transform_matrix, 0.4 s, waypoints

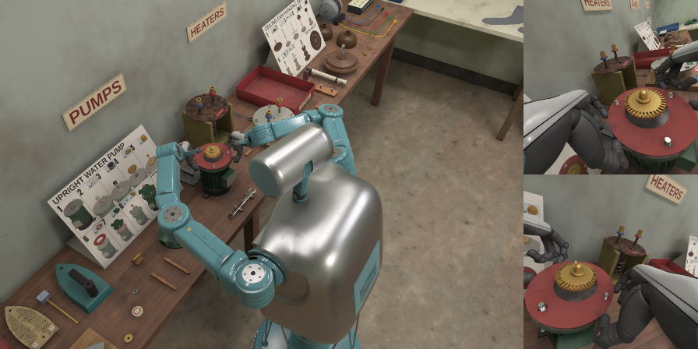R 525 -251 158, 27 31 -91, 76 -64 1, 28, tips 16 17 107, 16 77 107, 6 43 75. L 612 -150 159, -26 -32 -91, -77 64 -1, 29, tips 16 -16 107, 16 -78 107, 6 -44 74. Base. Camera -205 685 1347, 36 -57 -74, -85 -53 0
right matrix: 0.584 0.765 0.271 0.525 0.698 -0.644 0.314 -0.251 0.415 0.006 -0.910 0.158; gripper: 0.028; thumb: 0.016 0.017 0.107; index: 0.016 0.077 0.107; middle: 0.006 0.043 0.075
left matrix: -0.588 -0.767 -0.256 0.612 -0.699 0.642 -0.316 -0.150 0.407 -0.007 -0.914 0.159; gripper: 0.029; thumb: 0.016 -0.016 0.107; index: 0.016 -0.078 0.107; middle: 0.006 -0.044 0.074
base: 0.000 0.000 0.000

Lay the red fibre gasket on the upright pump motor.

right matrix: 0.586 0.765 0.268 0.525 0.698 -0.644 0.313 -0.251 0.412 0.004 -0.911 0.155; gripper: 0.031; thumb: 0.015 0.014 0.109; index: 0.015 0.079 0.109; middle: 0.007 0.043 0.074
left matrix: -0.586 -0.767 -0.261 0.612 -0.701 0.642 -0.311 -0.149 0.406 0.001 -0.914 0.155; gripper: 0.031; thumb: 0.016 -0.013 0.109; index: 0.015 -0.080 0.109
